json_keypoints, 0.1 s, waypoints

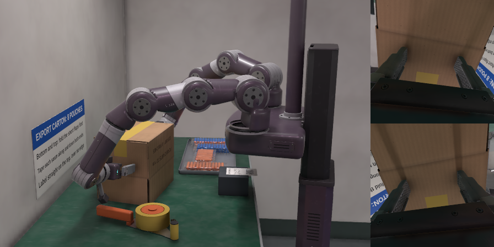R 508 -152 144, 3 98 -19, -100 3 0, 94. L 508 164 141, -3 -98 -19, 100 -3 0, 94. Base. Camera -153 1560 658, 28 -93 -23, -96 -29 0
{"right": {"points": [504.6, -269.3, 166.9, 564.7, -153.1, 143.9, 450.8, -150.2, 143.4]}, "left": {"points": [510.6, 281.6, 164.2, 564.5, 162.5, 140.8, 450.6, 165.3, 141.3]}, "base": [0.0, 0.0, 0.000]}

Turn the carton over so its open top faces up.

{"right": {"points": [505.8, -262.7, 185.5, 564.0, -145.7, 162.2, 450.3, -144.3, 162.5]}, "left": {"points": [509.2, 274.9, 183.6, 565.0, 156.7, 159.7, 451.0, 157.8, 160.5]}, "base": [-0.1, -0.1, 0.000]}
